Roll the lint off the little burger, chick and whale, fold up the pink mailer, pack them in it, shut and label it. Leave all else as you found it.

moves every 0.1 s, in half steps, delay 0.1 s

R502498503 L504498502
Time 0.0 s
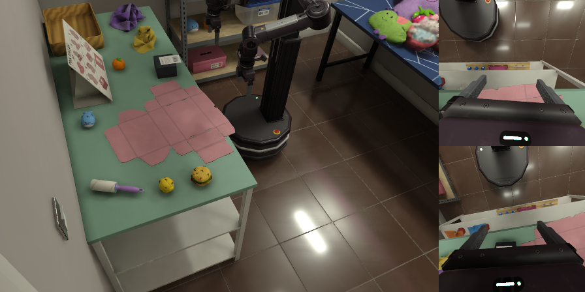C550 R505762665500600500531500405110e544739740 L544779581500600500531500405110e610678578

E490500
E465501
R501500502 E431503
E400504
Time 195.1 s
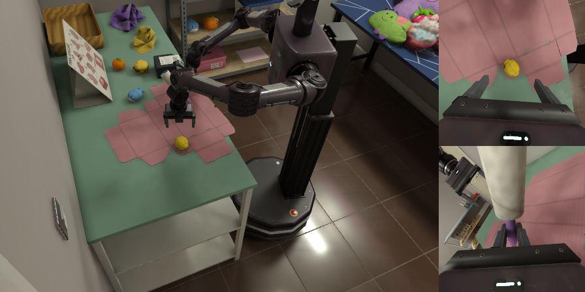C550 R470786566484535408427559535020e545732666 L472776511499598519600500505100e530688455

hold
hold
hold
L503500496
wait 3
R507512463500500502500 L512504502499464508500
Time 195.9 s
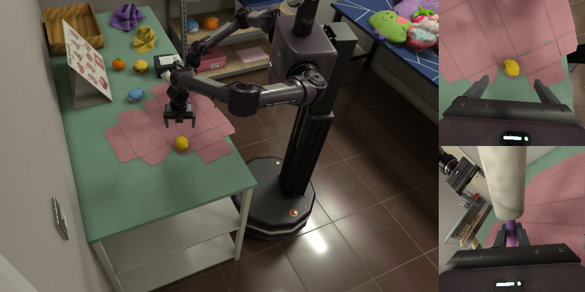C550 R471786566484535408427559535020e545732666 L472776511499598519600500505100e530688455

R513528425 L520512505498426516500
R515532409 L524514503499414520500e519520466
R512528417502500502500 L524512503505414521500e513516478
R507516450 L523512507511414522500
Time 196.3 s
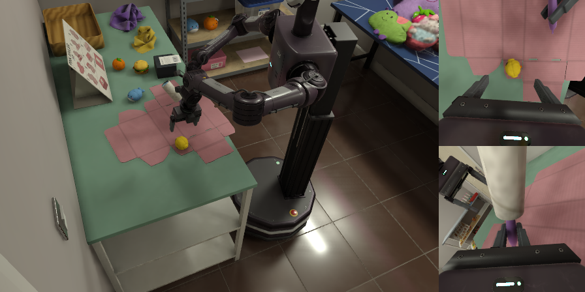C550 R472792551484535407427559534020e542738661 L475779512479597513584511553100e534691448

R504504484 L523512509515416524500
L523510507518416527500
L523510507522418529500
L527512508526426528500
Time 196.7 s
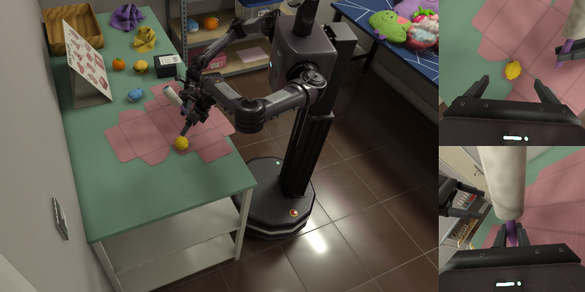C550 R473793547484535408426558535020e540741658 L480782514456590503532513594100e535696445

L531514508527438526500
L522508505518462517500
hold
hold
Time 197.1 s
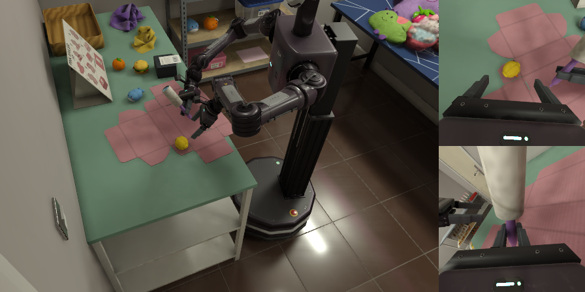C550 R473793547484535408427558535020e540741658 L485784515443582497495500600100e533702447

hold
L482538497e495512505
L462578497
L452590497
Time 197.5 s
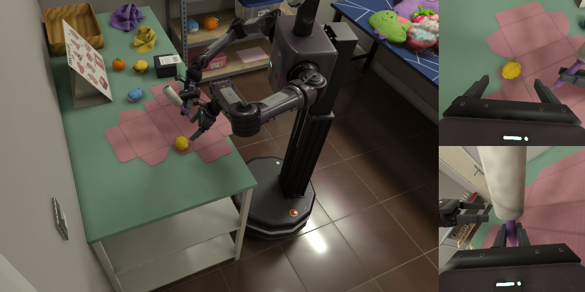C550 R473793547484535408426558535020e540741658 L483787515443582497495500600100e533703448

L450582497
L460562496
L474540496
L488518498
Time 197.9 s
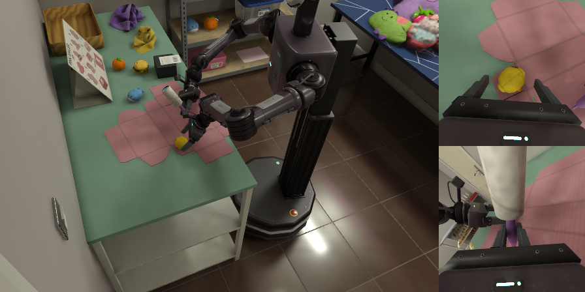C550 R473793547484535408427558535020e540741658 L472806515443582497495500600100e531711451

hold
hold
L502498498500500500460
L502500498500500500460
L502498500500500500460
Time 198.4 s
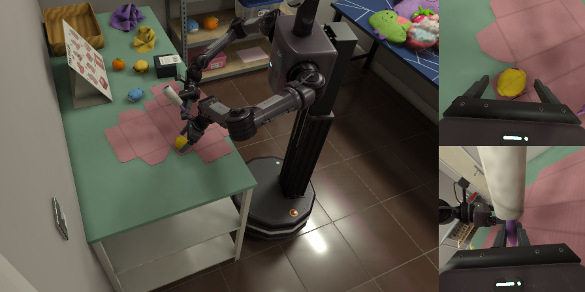C550 R473793547484535408427558535020e540741658 L471807515443582497495500600099e531712452

L502498500500500500460
L502498500500500502468
hold
L502500498500500500500
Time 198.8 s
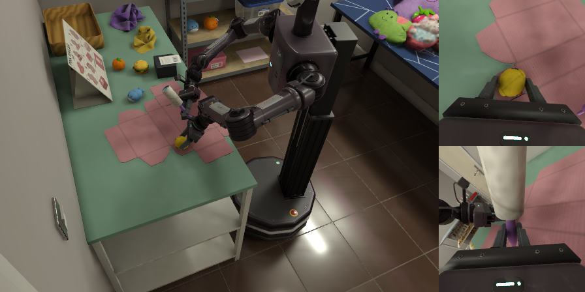C550 R473793547484535408427558535020e540741658 L471807515442582497495500600060e531713452

hold
L502498498
hold
hold
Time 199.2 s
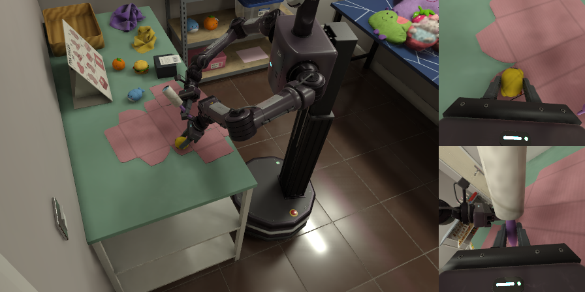C550 R473793547484535408426558535020e540741658 L471807515443582497495500600047e531713452

hold
hold
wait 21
R502478498497498495500 L502456500492518501500
R504456499493498493500 L502414502484538502500e506436483
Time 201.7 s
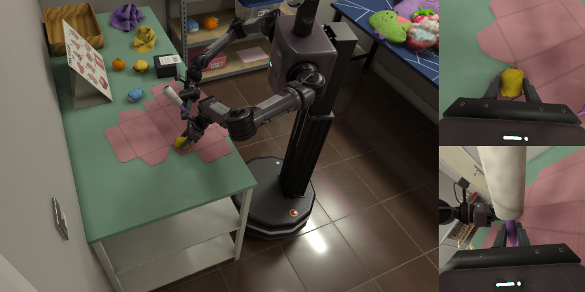C550 R473793547484535408427558535020e540741658 L471807515443582497495500600047e531713452

R506444497491496491500 L505398507473556502500
R509450493491496491500e490486503 L511400510465570505500
R509460479491496491500e487494494 L516402514463578507500
R513474465491496491500 L520406519462578509500
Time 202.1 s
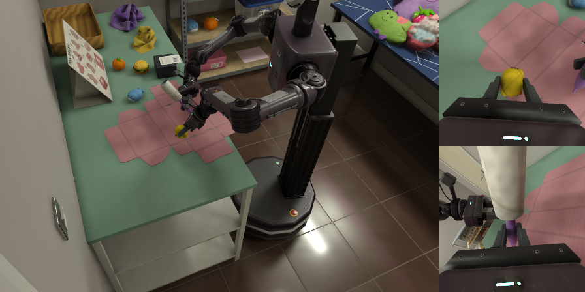C550 R474783547489530405430565529020e540739659 L472787516441581505534519592047e533697448

R518492458491496491500 L521408521464576513500
R518506456491496491500 L521406523464576515500
R521512454491496491500 L521406523461576517500
R520512458493496491500 L521412521465570519500e536448491
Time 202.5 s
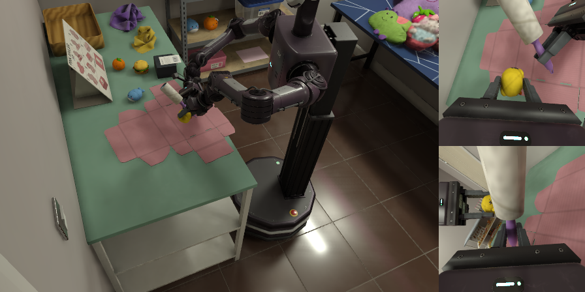C550 R477781538494524403434572522020e537742655 L476767521440578517574545549047e541683443

R512508475497498493500 L514446512478544513500
R505502493 L505480505
hold
L500500500
